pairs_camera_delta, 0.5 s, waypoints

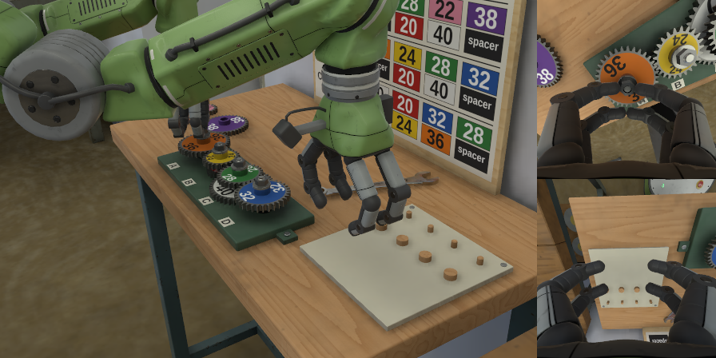R 96 40 678, 7 88 47, -47 -39 79, 55, tips 19 -35 135, 18 35 135, -18 35 135, -18 -35 135. L -135 -80 1033, 7 88 47, -3 47 -88, 17, tips 18 17 131, 18 -16 131, -18 -8 128, -18 8 128. Base. Camera 466, -7 -88 -47

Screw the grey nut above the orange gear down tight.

R: grip=+1 thumb thumb_x=+0 thumb_y=+0 thumb_z=+0 index index_x=+0 index_y=+0 index_z=+0 middle middle_x=+0 middle_y=+0 middle_z=+0 ring ring_x=+0 ring_y=+0 ring_z=+0 | L: position x=+11 y=+7 z=-15 rotation rx=-4.6 ry=-60.7 rz=-32.1 grip=+5 thumb thumb_x=+0 thumb_y=+2 thumb_z=+0 index index_x=+0 index_y=-3 index_z=-1 middle middle_x=+0 middle_y=-10 middle_z=+3 ring ring_x=+0 ring_y=+10 ring_z=+3
